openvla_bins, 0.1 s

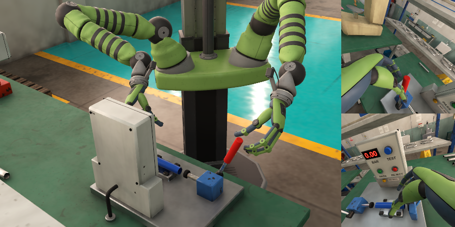R -65 43 1324, 51 85 -12, -74 36 -56, 37, tips 15 4 146, 15 77 144, 6 35 78. L 210 76 1147, -77 60 19, -30 -62 72, 50, tips 15 -8 146, 23 -73 144, 6 -73 144. Camera 859, -5 -87 -50

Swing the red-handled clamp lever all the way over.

124 122 133 128 128 128 79 128 128 128 128 128 128 128 128 128 128 128 128 128 128 128 107 128 128 128 128 128 128 128 128 128
